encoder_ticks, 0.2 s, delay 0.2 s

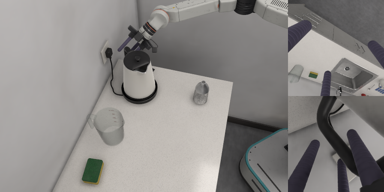R joints 93 73 79 58 103 39 145, 770 -733 134, 78 -4 -62, 3 100 -2, 60. L joints 155 14 43 76 11 -115 74, 572 91 458, 0 0 -100, 0 100 0, 116. Torso joints 780. Camera 1071 145 1063, -23 -53 -81, -89 46 -5
3111,2876,2942,2703,3224,2496,3693,60,3815,2211,2542,2915,2174,743,2891,116,780

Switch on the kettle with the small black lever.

3242,2917,2869,2791,3030,2749,3719,34,3813,2210,2542,2912,2175,742,2891,116,780
